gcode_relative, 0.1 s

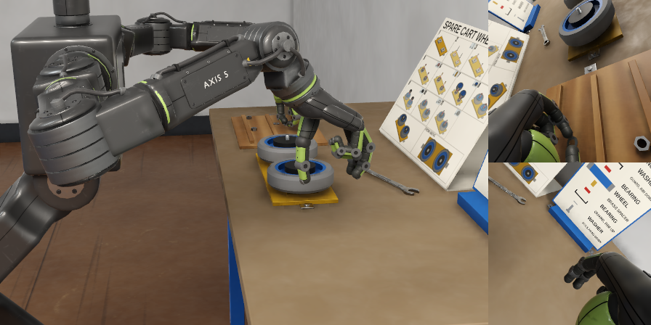R 422 -363 132, 0 0 -100, 96 27 0, 65, tips 15 7 124, 24 87 125, 7 87 125, -10 40 66, -21 39 59. L 464 341 8, 0 -2 -100, -39 92 -2, 4, tips 18 -31 107, 19 -56 109, 7 -44 67, -10 -40 59, -21 -40 53. Base. Camera 200 -1458 508, 8 95 -31, 100 -9 -2

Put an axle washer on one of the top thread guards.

T1 G91 G1 X0.0 Y0.0 Z0.0 A0.0 B0.0 C0.0 S64.9
T2 G91 G1 X0.0 Y0.0 Z0.0 A0.0 B0.0 C0.0 S0.0
